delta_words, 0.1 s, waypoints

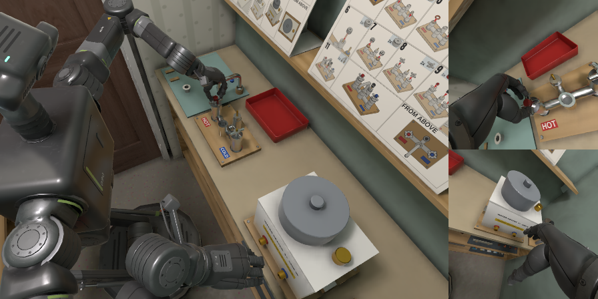R -4 598 114, 0 100 0, 99 0 17, 96, tips 15 -12 123, 21 106 124, 4 106 125, -13 107 122, -28 104 102. L -46 693 725, 0 100 -1, -83 0 -56, 24, tips 15 -27 124, 23 -66 125, 6 -66 125, -10 -40 65, -21 -38 58. Base. Camera 834, -2 82 57, 100 2 0

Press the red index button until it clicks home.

R right 0 tipaway 0t500500500 L up 11 near 2 tipaway 0 close 11t500494500i500506500m500506500r500500501l500500501 B500500500
